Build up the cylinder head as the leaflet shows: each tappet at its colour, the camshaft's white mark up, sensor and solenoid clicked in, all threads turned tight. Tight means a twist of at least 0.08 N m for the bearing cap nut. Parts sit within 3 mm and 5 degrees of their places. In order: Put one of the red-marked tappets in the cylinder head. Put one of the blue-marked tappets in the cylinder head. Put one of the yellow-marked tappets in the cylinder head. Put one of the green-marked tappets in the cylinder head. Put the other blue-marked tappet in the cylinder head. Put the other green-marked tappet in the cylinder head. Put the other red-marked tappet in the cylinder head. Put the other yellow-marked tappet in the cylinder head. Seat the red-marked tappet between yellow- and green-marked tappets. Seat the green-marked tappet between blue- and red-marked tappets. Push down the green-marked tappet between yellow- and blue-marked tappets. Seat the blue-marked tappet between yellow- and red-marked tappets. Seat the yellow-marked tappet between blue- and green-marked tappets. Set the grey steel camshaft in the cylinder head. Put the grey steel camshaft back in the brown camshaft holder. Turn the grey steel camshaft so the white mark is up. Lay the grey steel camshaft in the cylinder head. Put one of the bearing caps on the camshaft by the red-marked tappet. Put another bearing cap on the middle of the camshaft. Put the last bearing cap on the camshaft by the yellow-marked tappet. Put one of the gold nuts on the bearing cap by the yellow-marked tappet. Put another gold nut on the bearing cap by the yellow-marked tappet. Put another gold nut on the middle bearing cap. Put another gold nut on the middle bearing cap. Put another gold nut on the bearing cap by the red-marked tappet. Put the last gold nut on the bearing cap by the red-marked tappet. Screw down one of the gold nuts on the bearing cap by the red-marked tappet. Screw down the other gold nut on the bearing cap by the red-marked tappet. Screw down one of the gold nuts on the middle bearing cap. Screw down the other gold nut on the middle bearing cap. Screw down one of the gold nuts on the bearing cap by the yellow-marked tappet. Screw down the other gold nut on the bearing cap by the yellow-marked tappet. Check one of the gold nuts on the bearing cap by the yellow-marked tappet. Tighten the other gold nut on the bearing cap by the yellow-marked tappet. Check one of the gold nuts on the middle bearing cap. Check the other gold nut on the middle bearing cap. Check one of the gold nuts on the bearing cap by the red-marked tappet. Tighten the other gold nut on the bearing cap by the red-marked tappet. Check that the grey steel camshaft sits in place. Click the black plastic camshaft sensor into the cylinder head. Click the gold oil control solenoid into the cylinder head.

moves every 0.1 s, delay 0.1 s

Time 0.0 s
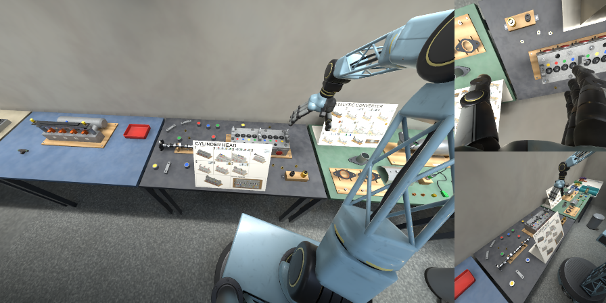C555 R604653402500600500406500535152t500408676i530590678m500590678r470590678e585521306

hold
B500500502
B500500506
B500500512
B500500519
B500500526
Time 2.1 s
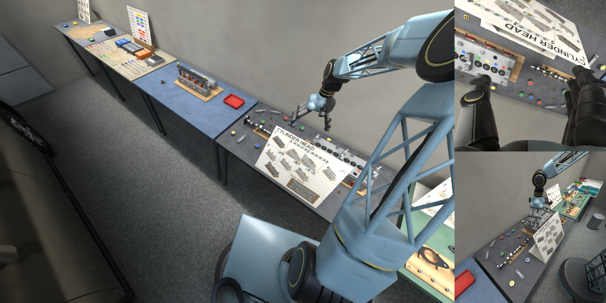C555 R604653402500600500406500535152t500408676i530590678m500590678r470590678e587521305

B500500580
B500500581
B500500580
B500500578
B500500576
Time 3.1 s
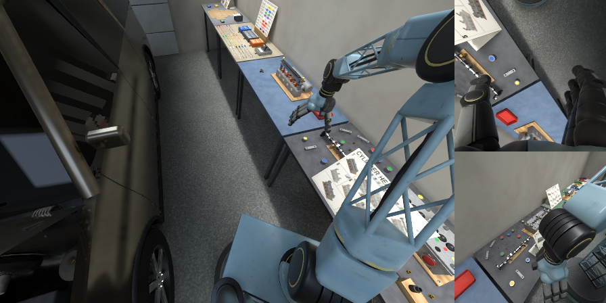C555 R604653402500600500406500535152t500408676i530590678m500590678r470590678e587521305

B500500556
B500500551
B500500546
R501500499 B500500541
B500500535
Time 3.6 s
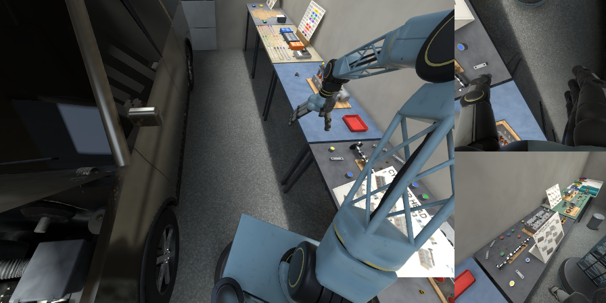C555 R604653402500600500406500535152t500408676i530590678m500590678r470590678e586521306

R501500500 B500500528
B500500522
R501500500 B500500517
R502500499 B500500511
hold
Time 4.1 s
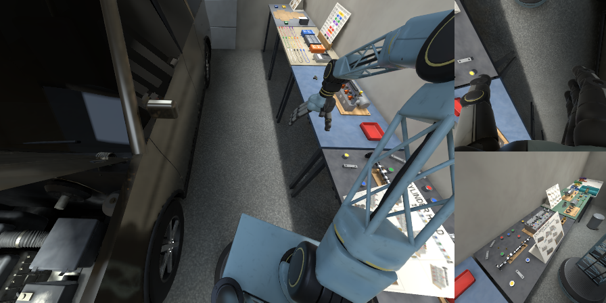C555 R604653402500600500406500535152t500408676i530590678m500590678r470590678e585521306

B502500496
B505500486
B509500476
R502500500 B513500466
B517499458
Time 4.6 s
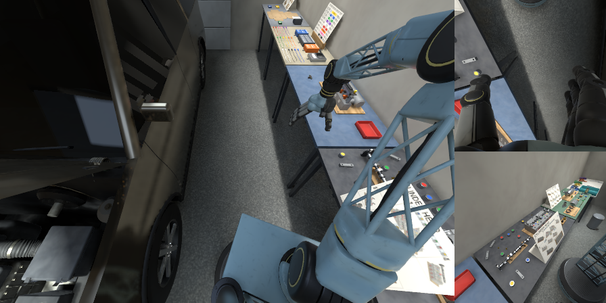C555 R605653402500600500406500535152t500408676i530590678m500590678r470590678e584521306

B520499450
B523499444
R501500500 B525499437
B527498432
R502500499 B529498428
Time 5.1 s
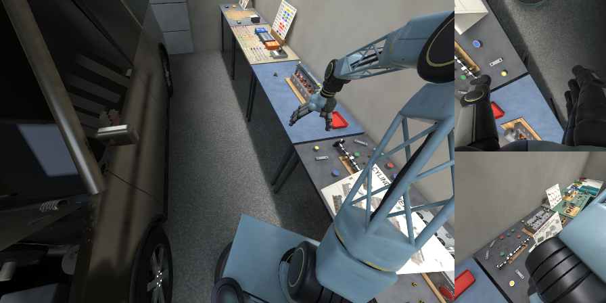C555 R605653402500600500406500535152t500408676i530590678m500590678r470590678e583521305

B530498426
B530498424
B530498424
B530498425
B530498427
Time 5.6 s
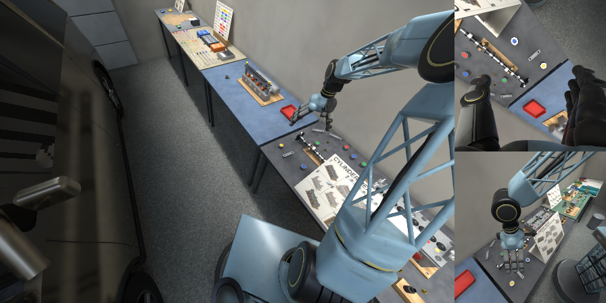C555 R605653401500600500406500535152t500408676i530590678m500590678r470590678e582521305

B528498431
B526498437
B523498443
R499499500 B520499450
B517499457
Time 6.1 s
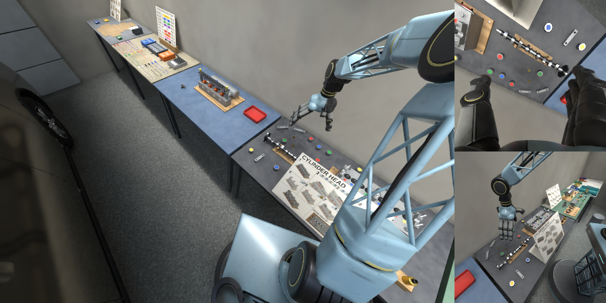C555 R605653401500600500406500535152t500408676i530590678m500590678r470590678e583521305

B514499465
R499500500 B511499474
B507499484
R497500500
hold
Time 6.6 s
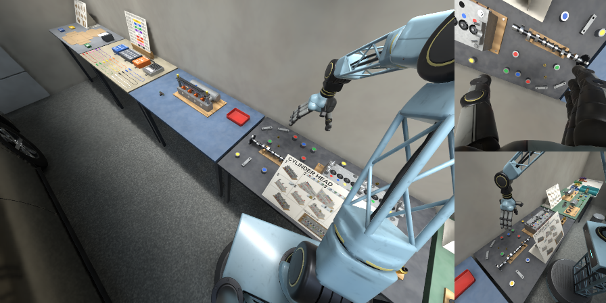C555 R605653402500600500406500535152t500408676i530590678m500590678r470590678e585521306

hold
R501500500
hold
hold
hold
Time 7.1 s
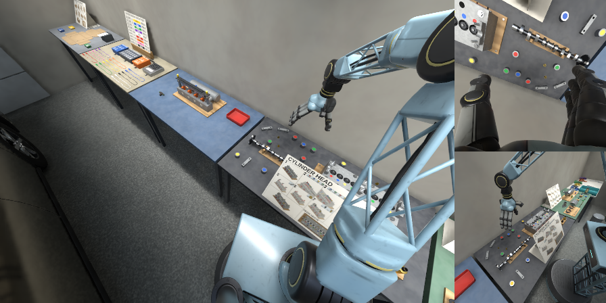C555 R604653402500600500406500535152t500408676i530590678m500590678r470590678e585521306

Ri500502499r500502499 B500500500
Ri500511495r500511495
Ri500517491r500517491
Ri500523487r500523487
Ri500521487r500521487
Ri500518487r500518487
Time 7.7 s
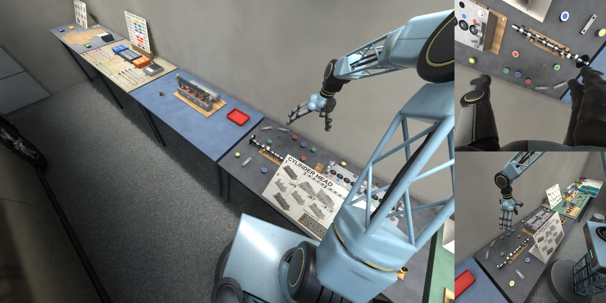C555 R604653402500600500406500535152t500407676i530607670m500590678r470607670e585521306

hold
hold
hold
R503499499500502500500t500504500m500497500
R506501498500504500500t500507500m500493500
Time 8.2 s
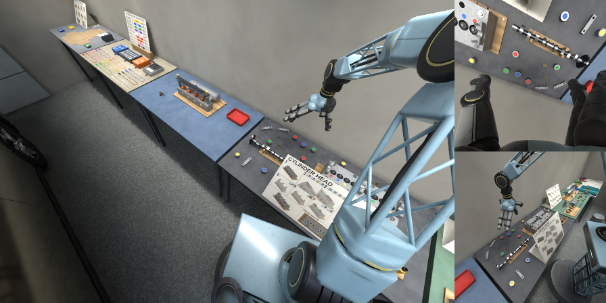C555 R605653402500600500407500535152t500408676i530625657m500590678r470625657e585521306

R508512497500506500500t500509500m500491500
R509525496500508500500t500510500m500490500
R510531497500510500500t500510499m500490499
R509532497500510500500t500508499m500490499
R509531496500511500500t500507500m500490500
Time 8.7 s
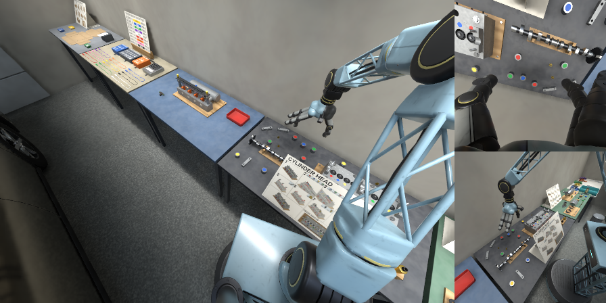C555 R609663400500600499413500549129t500422676i530625657m500574678r470625657e587524309

R509531496501511500500t500506500m500490500
R508531497501511500500t500507500m500489500
R509531497500512500500t500508500m500489500
R509531497500512499500t500508499m500489500
R509531497500512499500t500508499m500489500
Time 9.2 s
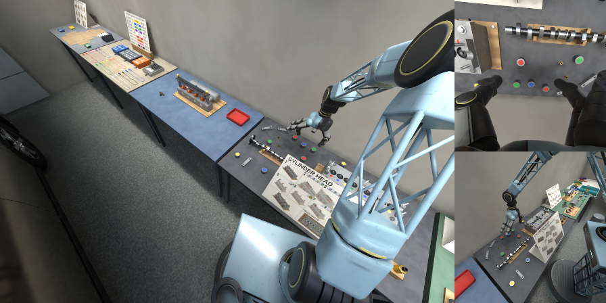C555 R614680398499600499426500567103t500432676i530625657m500558678r470625657e590530317

R508530496501511500500t500508500m500489500
R509531496501511500500t500509500m500489500
R510531496501511500500t500509500m500488500
R509531497500510500500t500510500m500489500
R509531497500509500500t500509500m500495500
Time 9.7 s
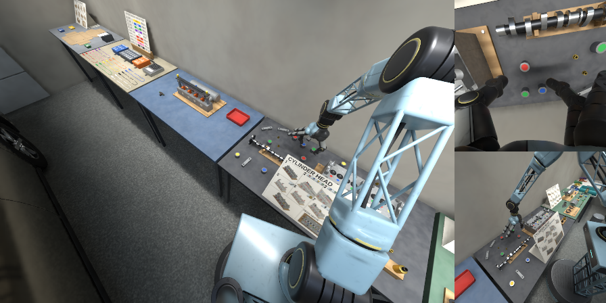C555 R619697397499600500442500581074t500444676i530625657m500541678r470625657e593539325

R508531497501508499500t500510500m500496500
R507530497501506499500t500511500
R505527498500504500500t500511500
R504521499500502500500t500503500i500499500m500493499r500499500
R503515499t500511498i500497503m500481495r500497503
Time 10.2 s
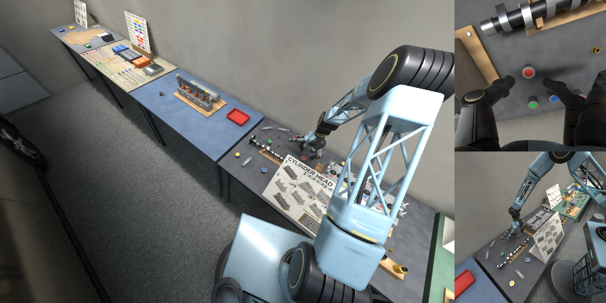C555 R623713395500600499452500588054t500458676i530625657m500535678r470625657e597549332

Rt500502500i500501499m500501500r500501499
R500502500500501500500t500503500
R500500500i500501499
Ri500502498
hold
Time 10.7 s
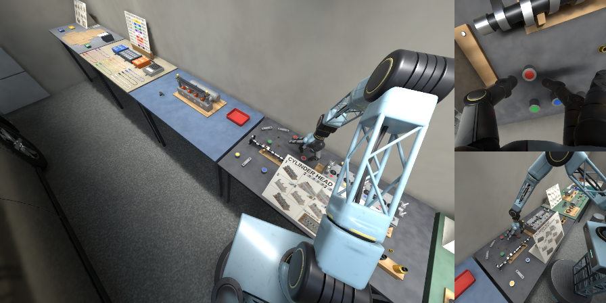C555 R623716395500600500453500588049t500462676i530623658m500535678r470623659e598552334

hold
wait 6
R501508500500496500500
R502517499500494500500
R502522499500495500500
R500520500
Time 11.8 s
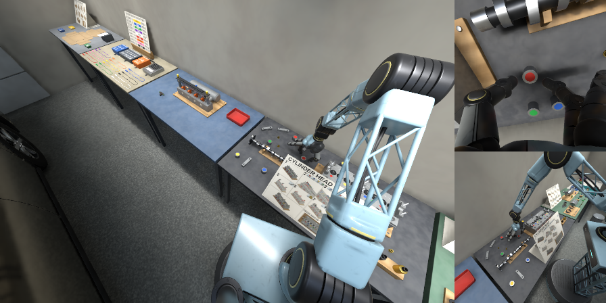C555 R624721395500600500448500585049t500463676i530623658m500535678r470623659e599554335

R499515500
R499509500
R500504500
hold
Rt500501500i500502498m500499500r500502498
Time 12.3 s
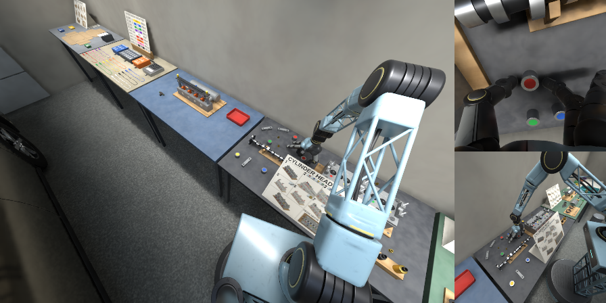C555 R623727395500600500447500585049t500463676i530623658m500535678r470623659e601559338

Rt500505500m500495500
Rt500508500m500492500
Rt500510500i500502498m500490500
Rt500511500m500490500
Rt500502500i500502498m500496499r500502498
Rt500504498i500499501m500492497r500499501
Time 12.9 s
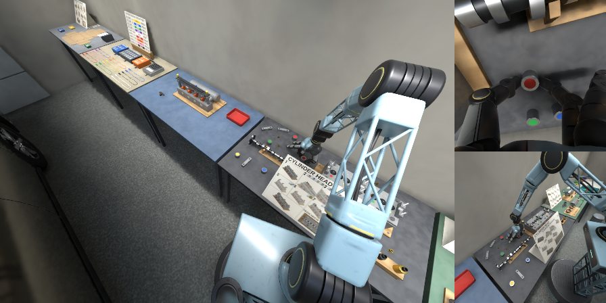C555 R624727395500600500447500585031t500472676i530622659m500526678r470622659e601559338

Rt500507497i500495504m500486495r500495504
Rt500508497i500492506m500487496r500492506
Rt500509498i500491507m500487496r500491507
Ri500492506m500487496r500492506
Ri500492505r500492505
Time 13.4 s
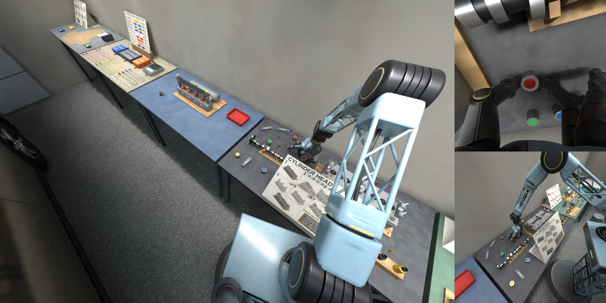C555 R624727395500600500447500585029t500472675i530614666m500524677r470614666e601559338

Ri500496503r500496503
R500498499i500497502r500496502
R501491499500501500500i500496502r500496502
R502482497500502500500i500499500r500498501
R505472493500504500500t500509497r500496502
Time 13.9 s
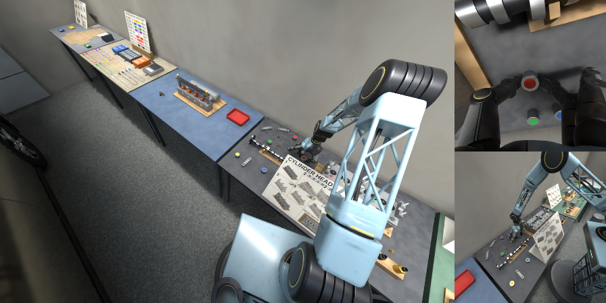C555 R624725395500600500447500585029t500472676i530605672m500524677r470605672e600558337

R508464487500508500500e492472482
R514456481500517500500
R518452475500524500500r500496502
R522452470500531500500
R523455468499536501500
